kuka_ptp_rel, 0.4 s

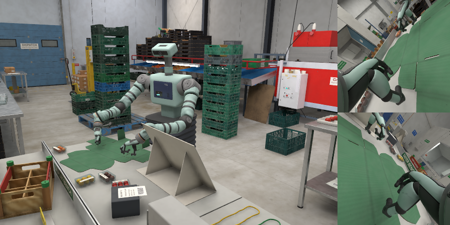R joints 48 18 -24 60 67 -59 -8, 628 -86 37, 12 12 -99, 73 66 17, 22, tips 14 15 91, 13 63 91, 5 36 63. L joints 42 26 -15 63 79 -64 -25, 623 188 38, 17 -12 -98, -68 71 -21, 22, tips 14 -15 91, 14 -63 91, 5 -36 62. Torso joints 320. Base. Camera 1588 1293 655, -75 -62 -24, -64 77 1

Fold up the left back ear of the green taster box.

R: PTP_REL {A1 0.01, A2 -0.13, A3 -0.06, A4 -0.17, A5 -0.13, A6 0.20, A7 -0.08}
L: PTP_REL {A1 0.26, A2 -0.14, A3 0.06, A4 -0.67, A5 0.11, A6 0.18, A7 -0.53}
L: GRIP(22.5)
